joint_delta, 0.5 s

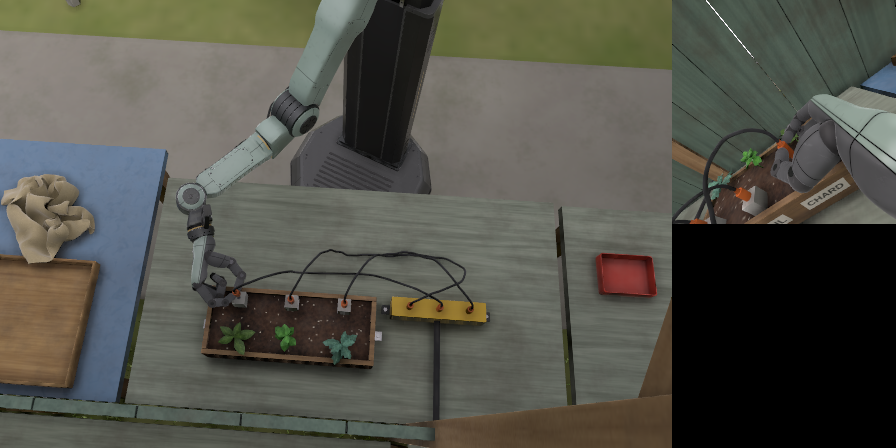R joints 19 29 65 72 -67 2, 764 21 151, 10 95 -29, 99 -11 -4, 2, tips 24 40 129, 25 69 131, 8 54 75, -14 52 67. Torso joints 663. Base. Camera 925 370 1457, -31 -16 -94, -46 89 0

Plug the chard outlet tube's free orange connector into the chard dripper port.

R500500501499500500498t501507497i501493496m500500500r500500500 B500500500
